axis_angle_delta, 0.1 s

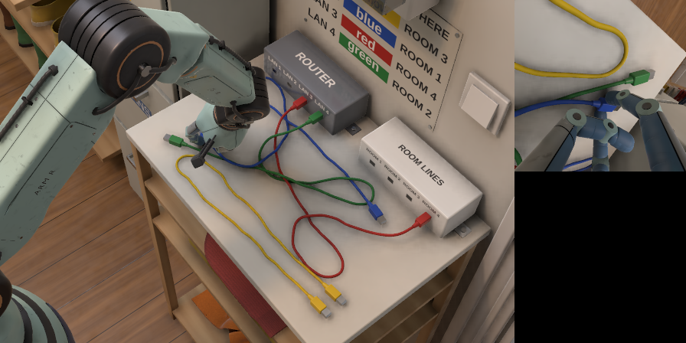R 437 275 13, -13 41 -90, -9 90 42, 25, tips 0 28 103, 14 8 147, -15 9 147. Base. Camera 156 -559 1149, 24 53 -82, 91 -42 0

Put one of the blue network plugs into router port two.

position: 0.0 0.0 -0.2; rotation: 0.11 -0.99 0.00 2.9; gripper: 2.4; index: -0.2 0.0 -0.3; middle: -0.1 -0.1 0.1
base: 0.0 0.0 0.0
